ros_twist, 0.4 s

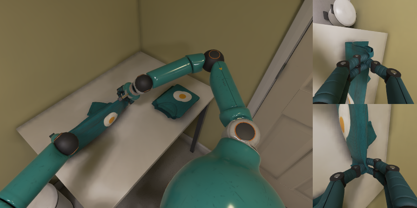R 635 -139 926, 64 5 -77, 77 7 64, 0, tips 0 -5 142, 12 8 145, -12 7 145. L 605 219 929, 65 6 -76, 75 8 65, 0, tips 0 10 145, 12 0 147, -12 1 146. Base. Camera 39 233 1646, 46 -47 -75, -71 -70 1

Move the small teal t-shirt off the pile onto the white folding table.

right_twist: {linear: {x: -0.071, y: -0.006, z: -0.071}, angular: {x: -0.01, y: 0.05, z: 0.00}}
right_gripper: {position: 0.000}
right_thumb: {thumb_x: 0.000, thumb_y: 0.000, thumb_z: 0.000}
right_index: {index_x: 0.000, index_y: 0.000, index_z: 0.000}
right_middle: {middle_x: 0.000, middle_y: 0.000, middle_z: 0.000}
left_twist: {linear: {x: -0.069, y: -0.007, z: -0.072}, angular: {x: 0.00, y: 0.06, z: 0.00}}
left_gripper: {position: 0.000}
left_thumb: {thumb_x: 0.000, thumb_y: 0.000, thumb_z: 0.000}
left_index: {index_x: 0.000, index_y: 0.000, index_z: 0.000}
left_middle: {middle_x: 0.000, middle_y: 0.000, middle_z: 0.000}
cmd_vel: {linear: {x: 0.000, y: 0.000}, angular: {z: 0.000}}
